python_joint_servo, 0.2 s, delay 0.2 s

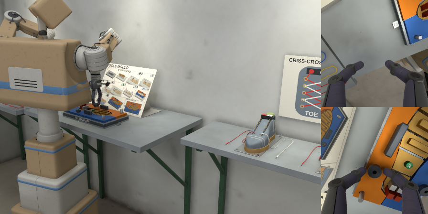R joints 107 -12 -124 76 -56 24 -5, 399 -27 64, 0 0 -100, -99 -11 0, 35, tips 0 -26 146, 0 26 146. L joints 129 30 -125 119 -62 21 -134, 349 240 161, 0 0 -100, -63 -78 0, 45, tips 0 31 146, 0 -31 146. Torso joints 528. Base. Camera -1235 -1091 593, 89 36 -28, 37 -93 0
right.servo_j([1.868, -0.218, -2.172, 1.320, -0.978, 0.420, -0.095])
right.gripper.move(0.035)
right.move_thumb(0.000, -0.026, 0.146)
right.move_index(0.000, 0.026, 0.146)
left.servo_j([2.249, 0.516, -2.189, 2.079, -1.074, 0.370, -2.342])
left.gripper.move(0.045)
left.move_thumb(0.000, 0.031, 0.146)
left.move_index(0.000, -0.031, 0.146)
torso.move(0.528)
base.move(0.000, 0.000, 0.000)

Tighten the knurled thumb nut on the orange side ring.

right.servo_j([1.873, -0.221, -2.181, 1.320, -0.969, 0.428, -0.136])
